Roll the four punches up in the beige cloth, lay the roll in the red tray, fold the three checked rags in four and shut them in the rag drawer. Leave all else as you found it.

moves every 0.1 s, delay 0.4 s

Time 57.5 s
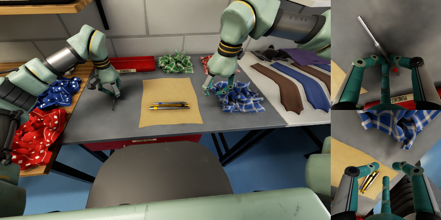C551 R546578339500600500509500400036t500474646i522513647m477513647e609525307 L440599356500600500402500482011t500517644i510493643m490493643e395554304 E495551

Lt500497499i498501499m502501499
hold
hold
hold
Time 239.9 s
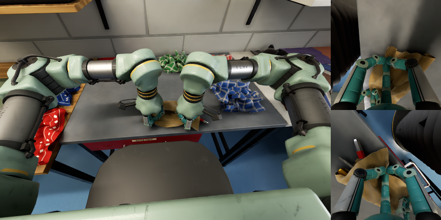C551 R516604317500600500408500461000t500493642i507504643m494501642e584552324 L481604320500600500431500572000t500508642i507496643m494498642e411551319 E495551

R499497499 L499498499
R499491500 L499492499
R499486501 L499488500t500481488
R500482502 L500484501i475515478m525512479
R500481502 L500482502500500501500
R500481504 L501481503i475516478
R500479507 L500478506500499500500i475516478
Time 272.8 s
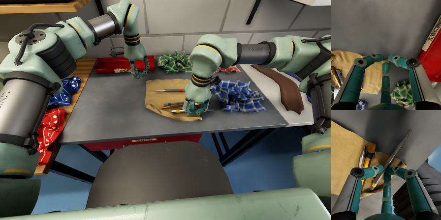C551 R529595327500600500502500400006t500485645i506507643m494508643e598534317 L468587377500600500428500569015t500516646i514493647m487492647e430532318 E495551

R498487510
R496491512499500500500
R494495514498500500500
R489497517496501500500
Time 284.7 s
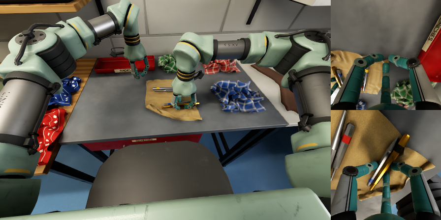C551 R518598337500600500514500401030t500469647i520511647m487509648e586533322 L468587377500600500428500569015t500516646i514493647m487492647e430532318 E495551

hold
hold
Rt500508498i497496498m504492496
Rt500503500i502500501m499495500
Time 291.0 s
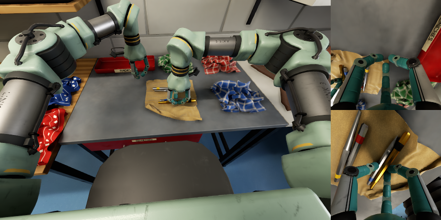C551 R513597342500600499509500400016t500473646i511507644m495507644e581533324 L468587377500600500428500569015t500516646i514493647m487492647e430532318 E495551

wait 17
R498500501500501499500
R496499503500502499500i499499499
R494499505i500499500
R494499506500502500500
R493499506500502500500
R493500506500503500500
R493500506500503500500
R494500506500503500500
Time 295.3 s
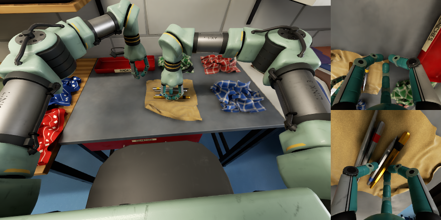C551 R507597349500600500500500400018t500472646i512507644m494507644e573533326 L468587377500600500428500569015t500516646i514493647m487492647e430532318 E495551

R508481498t500500501i508505501m486505501
R510480497t500505501i505502501
R512481496t500502501i501500501m499499501
R514484494t500505500
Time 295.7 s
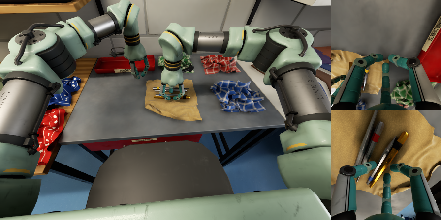C551 R507595349500600499500499400040t500463646i521513645m482513646e574532326 L468587377500600500428500569015t500516646i514493647m487492647e430532318 E495551

R515487492501501500500t500503499i497498499m503498499
R519489487501503500500t500507498i492495497m507496497
R522491483500505500500t500505500i496498500m504498500
R526492478500507500500
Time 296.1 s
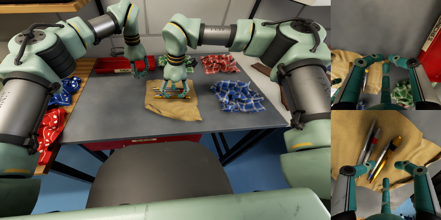C551 R511589348500600500500500400049t500465647i527516647m473516647e577528324 L468587377500600500428500569015t500516646i514493647m487492647e430532318 E495551

R528493474500508500500t500503501i498499502m501499502
R531494471500509500500t500505500m502499500
R531496470500509500500t500502499i498499499
R523497478t500505498i494496497m507496497
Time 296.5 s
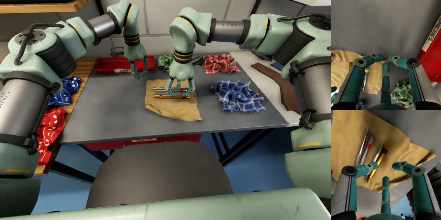C551 R517586344500600500496500400036t500472646i522512646m478513646e585526321 L468587377500600500428500569015t500516646i514493647m487492647e430532318 E495551

R513498487t500501500i497498499m502499499
Rt500505499i494496498m506497498
Rt500507498i491495497m508495497
Rt500499501i503502502m497501502
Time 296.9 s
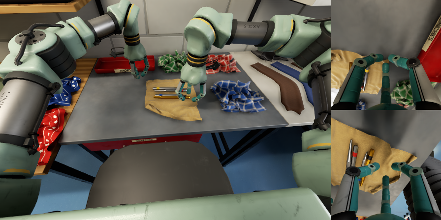C551 R527584335500600501487501401031t500475646i520511646m480512646e596527316 L468587377500600500428500569015t500516646i514493647m487492647e430532318 E495551

Rt500497502
R499499496t500497502i503502502m497502502 L502499491500502500500t500498499i497501498m503502498
R498500492t500501501i502501501m499501501 L507499477500505500500t500495498i492504496m507504496
R497500488499501500500t500501499i498499499m501499499 L512499465500509500500t500498499i496502498m503502498
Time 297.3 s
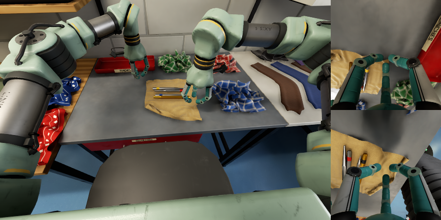C551 R529584333500600500485500401016t500482644i512507644m487508644e597527316 L468587377500600500428500569015t500516646i514493647m487492647e430532318 E495551

R496501486t500505498i494497498m506497498 L515498458500511500500t500492496i489506494m511506494
R496502486t500501500i499500500m501500500 L515498458500511500500t500502501i503498502m497498502
R497503486t500503500i496498499m504498499 L515499459499510499500t500494497i493504496m507504496
R497504487t500500501i500500501m500500501e498508503 L514499462499510499500t500502503i502498503m498498503e490506498
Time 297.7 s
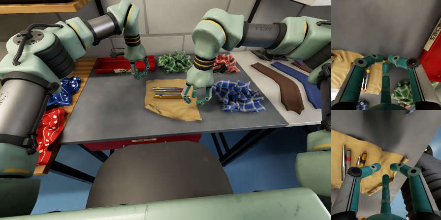C551 R529585332500600500485500401025t500479647i517510647m482510646e597527316 L469587374500600500430500572006t500513645i509495645m491495645e426532317 E495551

R497504488t500504501i498499501m502499501 L513500464499510500500t500500502i501499502m499499502
R497505488i498499501m502499501 L512499467500510500500t500500503i500499503m500500503
R497505488t500505500i497498500m503498500 L512499469500510500500t500496501i498501501m502501501
R497506488t500506500i496498500m504498500 L512500471500510500500t500495500i497502500m504502500
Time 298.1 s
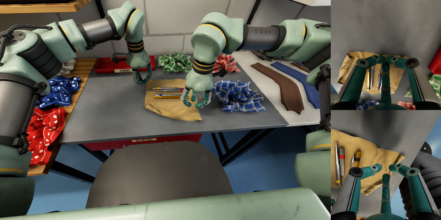C551 R528586328500600499484499401018t500482646i514508646m486508645e597528316 L475587361500600500439500580000t500509644i507497644m493497644e420532315 E495551

R496507489t500503499i498498499m502499499 L512503472499510500500m503501500
R496509489t500505498i493496497m506496497 L512507474499510500500t500492496i490506494m510506494
R496510489t500505500i496498500m504498500 L511510475499510500500t500496498i494504497m506504497
R497511490t500504501m502499501 L510513479500509499500t500496498
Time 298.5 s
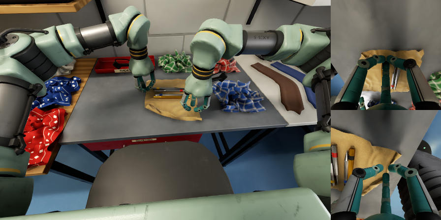C551 R527588324500600499484499401011t500486647i512507646m488507646e596530317 L479587350500600501449500586001t500509647i507495647m493496647e418533315 E495551

R498510492t500503501i498499502m501499502 L508513483500507499500
R499509494t500504499i496497500m503498500 L505512488500505500500
R499508496m504497500 L503510493
R499507498t500505498i495497497m504497498 L501508497
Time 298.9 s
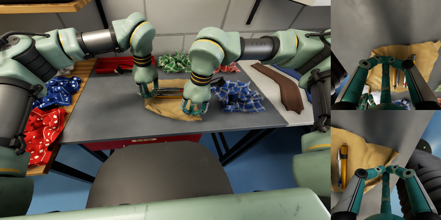C551 R526591321500600499484499401001t500492646i507504646m492505646e596533318 L483590342500600500459500591000t500507647i507496647m494496647e418535315 E495551

R499506499t500506497i494496496m505497496 L500507499
R499505499m505497496 L499506499
R499505499m505497497 L499505499t500486492i483510488m517510488
R500504499 L499504499t500477484i472516476m528516475
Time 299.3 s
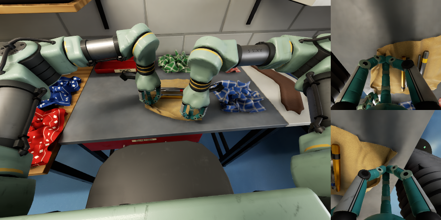C551 R526594319500600499484499401000t500493647i506504648m493504648e595535318 L485594338500600500464500593000t500507647i507496647m494496647e419538316 E495551

R500503499t500509496i490494494m509495495 L500503499t500472480i467519469m533519468
R500502499t500512494i486491491m514492492 L500502499
L500501499t500474481
Rm513492492
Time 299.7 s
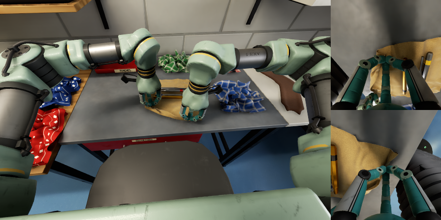C551 R525596319500600499484499401000t500493647i506504647m493504647e595536319 L485596338500600500464500593000t500507647i506497646m494497647e418539316 E495551

hold
hold
hold
R500499499 L499500499
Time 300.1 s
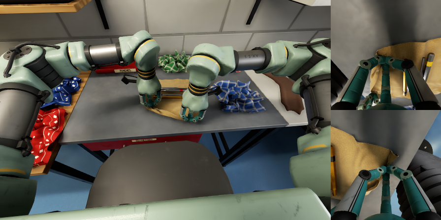C551 R525597319500600499484499401000t500494647i505504647m494504647e595537319 L485597339500600500464500593000t500506646i505497646m495497646e418540316 E495551

R500500499
L499501499
R499501498 L500500496
R499500497 L499500492
R499501496 L499500489
R500501495 L499501486
R500500494 L499501486
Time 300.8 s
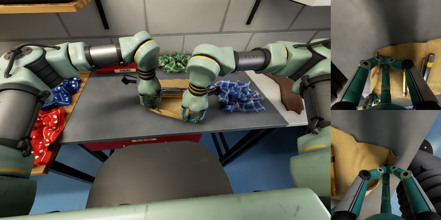C551 R525598319500600499484499401000t500494647i505504647m494504647e595537319 L485598339500600500464500593000t500506646i505497646m495497646e418540316 E495551

R500500494 L499501485
R500500494 L498501485
R500500494 L498501485
R500500494 L498500485
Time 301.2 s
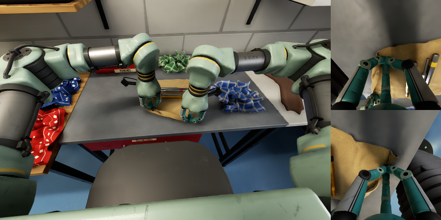C551 R525598319500600500484500401000t500494647i505504647m494504647e595537319 L484598335500600500464500593000t500506646i505497646m495497646e417541315 E495551

R500500494 L498500485
R500500494 L498500485
R500500494 L498501485
R500500494 L499500485
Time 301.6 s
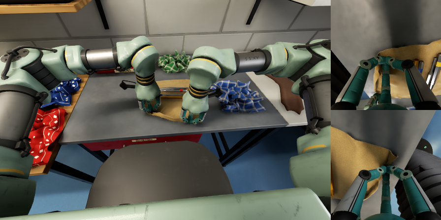C551 R525598317500600500484500401000t500494647i505504647m494504647e595538319 L484598331500600500464500593000t500506646i505497646m495497646e416541315 E495551

R500500495 L499500485
R500500495 L499500485
R500500494 L498500485
R500500494 L498500484
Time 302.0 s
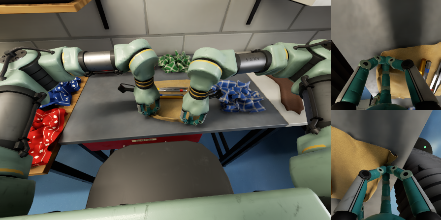C551 R525598316500600500484500401000t500494647i505504647m494504647e595538319 L484598327500600500464500593000t500506646i505497646m495497646e415541315 E495551

R500500494 L498501484
R499500494 L499501484
R499500494 L499500485
R500500494 L498500485
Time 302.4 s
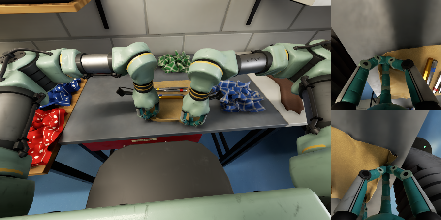C551 R526598315500600500484500401000t500494647i505504647m494504647e595538319 L483598322500600500464500593000t500506646i505497646m495497646e414542314 E495551

R500500494 L498500485
R500500494 L498501485
R500500494 L498500485
R500500495 L499500488
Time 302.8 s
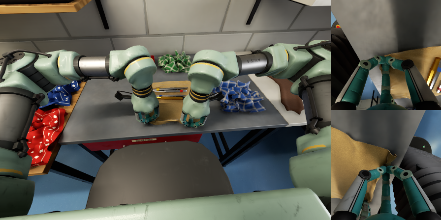C551 R525598313500600500484500401000t500494647i505504647m494504647e595538319 L483598318500600500464500593000t500506646i505497646m495497646e413542314 E495551

L499500492
hold
hold
hold
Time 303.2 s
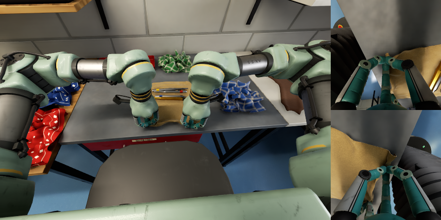C551 R526598312500600500484500401000t500494647i505504647m494504647e595538319 L483598313500600500464500593000t500506646i505497646m495497646e413543314 E495551

R499495498 L500494498
R499489498500500499500 L500489498
R499485499 L500484499
R500483499 L500483500i469518471m532518470
R500484502500499500500t500507495i491494493m509495494 L500484502t500481487i476514480m525514479
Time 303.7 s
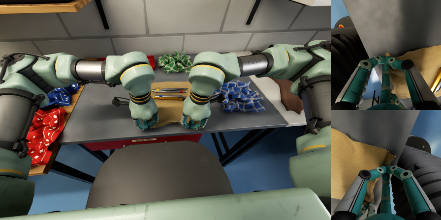C551 R526598312500600500484500401000t500494647i505504647m494504647e595538319 L482598312500600500464500593000t500506646i505497646m495497646e413543314 E495551

R501485505t500501498i498498497m503498498 L500484505500502499500t500494496i491505493m509505493
R502485511500498500500t500493500i505502500m495502500 L499484510500503499500t500507500i505497500m495497500
R503485517501497500500t500496500i503501500m497501500 L498485515500505500500t500505501i505497501
R504485523500496500500t500492500i507504500m493504500 L498486521500507500500t500509501i508496501m492496501
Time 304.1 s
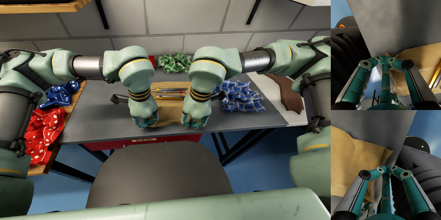C551 R526594311501600500484500401000t500494647i505504647m494504647e595535319 L482594312500600500464500593000t500506646i505497646m495497646e413540314 E495551

R506486528500496500500t500496500i504502500m497502500 L498486526500509500500t500505501i505497501m495497501
R507487533500495500500t500493500i507504500m493504500 L498486530501510500500t500507500i506496500m493496500
R507488534500495500500 L498487531501510500500m496497500
R505490526 L498490523501508500500i503498500
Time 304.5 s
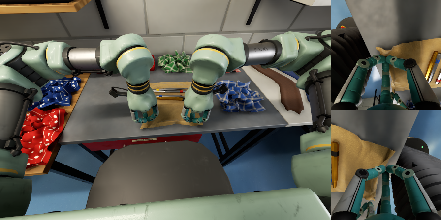C551 R526589315501600500487500401005t500489647i509505647m491505646e596531318 L482589316500600500468501595005t500511646i509495646m491495646e413536313 E495551

R503494514501498500500 L499494513
hold
hold
L499499499500500500500
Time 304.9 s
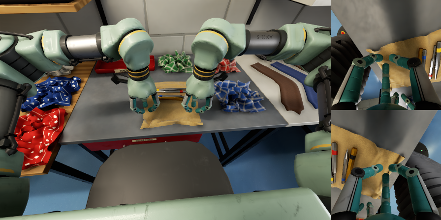C551 R528585326500600499492499400020t500482647i515509646m484509646e597528316 L482585325500600500478500598020t500518647i515491646m485491646e413531313 E495551

hold
hold
R497499511t500498500i501501500m499501500 L502499512500501500500t500502500i502499500m498499500
R495499524500499500500t500497500i503501500m498502500 L505499524500502500500t500503500i503499500m497499500
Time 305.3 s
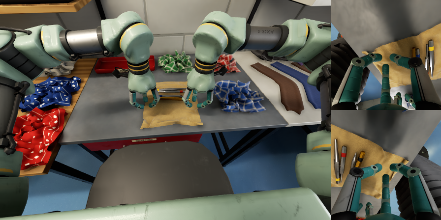C551 R529584328500600500493500400022t500481647i516509647m483509646e598528316 L482584328500600500481500598021t500519647i516490646m484490646e413531313 E495551

R494499534500498500500 L508499535500503500500
R494499538500498500500t500497500i503502500m497502500 L508499538500504500500t500503500i503499500m497499500
R494499538500498500500m498501500 L507499538501504500500i502499500
R494498537t500497500i502502500m497501500 L507498537501504500500t500503500i503498500m497498500
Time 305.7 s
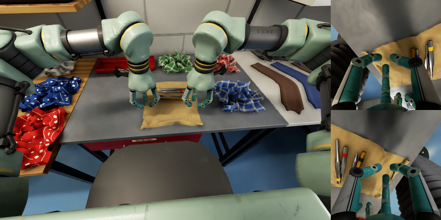C551 R528584331500600500493500400024t500480647i517510647m483510646e597528317 L482584331500600500482500598024t500520647i517490646m483490646e414530313 E495551

R495498537501498500500 L506498537501504500500
R495498537501498500500t500497500i502501500m498501500 L506499537t500502500i502498500m498498500
R495499537501498500500i502501500 L506499537501503500500
R495500536501498500500t500498500i502501500m498501500 L506500536501504500500t500502500i502499500m498499500
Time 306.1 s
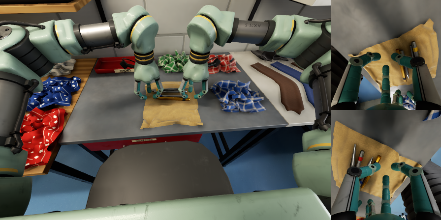C551 R526585344500600499496499400031t500477647i520512647m480512646e592527319 L485584343500600499486501599031t500524647i520489646m480489646e421529315 E495551

R496502536501498500500 L506502535501504500500
R496505535501498500500t500498500i502501500m498501500 L505505535501504500500t500502500i502499500m498499500
R496509535t500499500 L505510534501504500500
R496513535500498500500t500498500i502501500m498501500 L504513534501504500500t500502500i502499500m498499500
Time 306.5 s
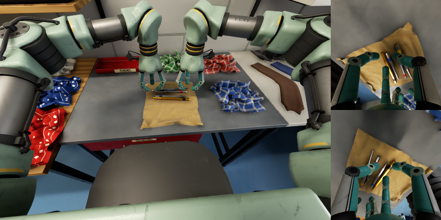C551 R525585357500600499498499400036t500474647i522513647m478513646e586526321 L487585356500600499490501600035t500526647i522487646m478487646e429528317 E495551

R497516535t500499500 L504517534501504500500
R497518532501498500500 L504517531501503500500
R499513522 L503512522
R499506512
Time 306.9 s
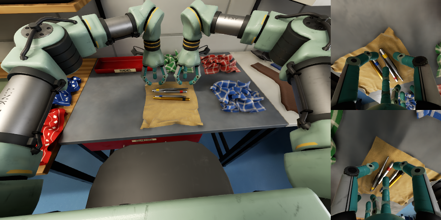C551 R524587369500600499500499400040t500472647i524514647m476514647e578528324 L489587368500600499495501600040t500528647i524486646m476486646e438530318 E495551

L500501502501501500500
hold
L499499498
hold
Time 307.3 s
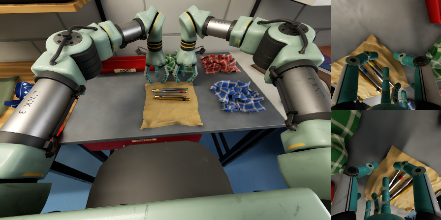C552 R523592377500600500502500400041t500471647i525514647m475514647e572531326 L490592376500600499497501600042t500529647i525485647m475485646e448533319 E495551

R500502499 L499502499
R499507499 L499507499
R499511499 L499512499
R499514500 L499514499
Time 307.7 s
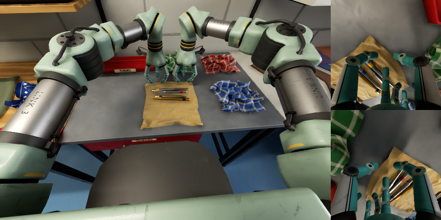C551 R523592378500600500502500400041t500471647i525514647m475514647e572531326 L490592377500600500498500600042t500529647i525485647m475485646e448534319 E495551

R500512500 L499513498
R500508499
hold
hold
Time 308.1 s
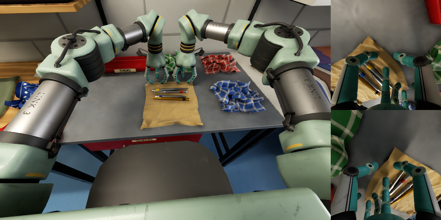C551 R523596378500600500502500400041t500471647i525514647m475514647e572533326 L490596377500600500498500600042t500529647i525485647m475485646e448536319 E495551

hold
L499499499
hold
hold
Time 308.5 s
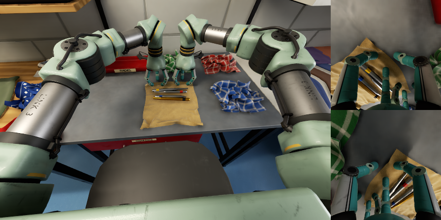C552 R523598378500600500502500400041t500471647i525514647m475514646e572535326 L490598377500600500498500600042t500529647i525486646m475485646e448537319 E495551

hold
R499500499 L499501498
R499502499 L499502498
R499503499 L499503498
R500504499 L499504498i499500500
R500504499 Lm501500501
hold
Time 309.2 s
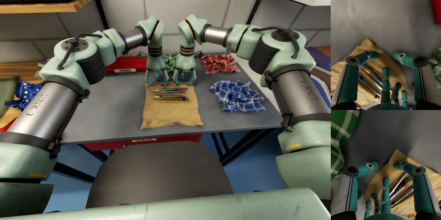C551 R523598378500600500502500400041t500471647i525514647m475514646e572535326 L490598377500600500498500600042t500529647i525486646m475485646e448537320 E495551

Rm500501501 L499504499i500499501
R500505499t500502500i498499501m502500501 Lt500498500i498501501m502501501
Rt500505498i494497498m506497498 L499505499t500492498i491505497m509505497
Rt500513496i485492494m515492494 Lt500498500i498501500m502500500
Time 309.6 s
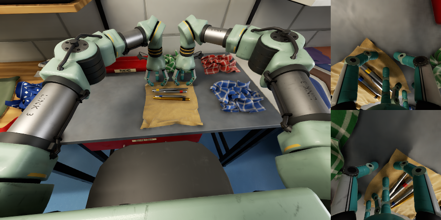C551 R523598378500600500502500400041t500471647i525514646m475514646e571535327 L490598377500600500498500600041t500529647i525486646m475486646e448537320 E495551

R500504500t500518493i478488489m523488489 L499504499500500500500t500494498i492504497m509505497
R501503500500500499500t500500501i500500501m503500501 Lt500502501i503498502m499498501
Rt500502500i497498500m504498500 L498503499t500495499i494504498m507503498
R499501498t500489506i511506507m489506507 L498503498t500489496i487508494m513507494
R500503499t500495503i503502503m497502503 Lt500481491i477513486m523513486
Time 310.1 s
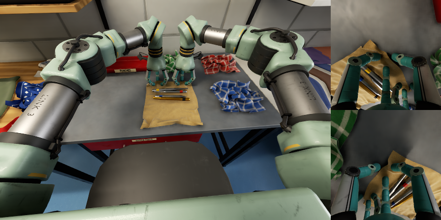C551 R518604381500600500501500400014t500484643i512507641m487507642e566541329 L485603380501600500499500600031t500523645i519489645m479488645e442543323 E495551

Rt500492504i508504504m492504504 Lt500479489i476514483m524514484
Rt500492504i508504504m492504504 L499501499t500489496i487507493m513507493
Rt500491504i510505504m490505504 L500502499t500496500i494503499m506503499
Rt500491505i510505505m489505505 L500504499t500502503i501499503m499499503
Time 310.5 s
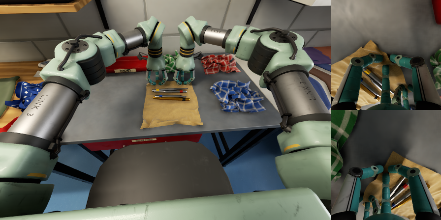C551 R523599378500600500502500400014t500484644i513508643m488508643e571535327 L490599377500600500498500600004t500512641i507496639m492495640e448538320 E495551

R500505499t500491504i510505504m489505504 Lt500506504i506496505m494496505
R500505499t500491504i510505504m490505504 Lt500505504m495496504
R500505499t500496502i505502502m495502502
Rt500503499i498498499m503498499 Lt500506503i505497503m495496503
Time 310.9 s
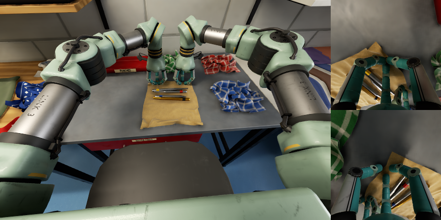C551 R518604381500600501501501400020t500481645i515509645m485509645e566540329 L484604380500600501499499600002t500510642i507496641m492496641e442543323 E495551

R500505499t500508497i491494496m509494496 Lt500507504i506496504m494496504
R500504499t500516492i481489489m519488489 L500505498t500509504i507495504
Rt500523487i473484481m527484481 L500504498t500510505i509495505m493496505
Rt500518490 Lt500511505i510494505m492496505
R500501499t500507497i487494492m513494492 L499505498t500511505i510494505m491495505
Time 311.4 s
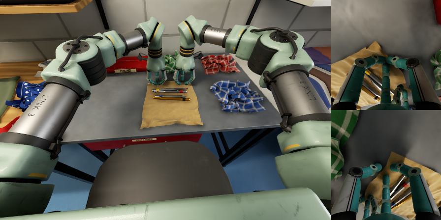C551 R518604381500600501501501400021t500481646i516509645m484510645e566540329 L484604380500600501499499600005t500510643i509495643m490495643e442543323 E495551

R500502499t500502501i493498498m506498498 L499505498i509495505
R499503499t500500501i496500500m503500500 Lt500509504i508495504m491495504
R499504500t500499501i498500500m502500500 L499505499i508495504
Rt500498502i500501501m500501501 L499505499t500507503
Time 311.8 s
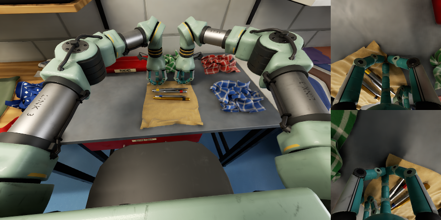C551 R523599378500600500502500400000t500494640i506502640m494501640e571536327 L490598377500600501498499600012t500514645i512493645m488493645e448538320 E495551

Rt500497503i502501502m499502502
R500505499t500497502i501501501m500501501 Lt500501500i502499501m498499501
R500505499t500500501i496498499m504498499 L499505499t500494498i495503498m506503498
R500505499t500503499i493496497m507496497 Lt500488495i488507494m513507494
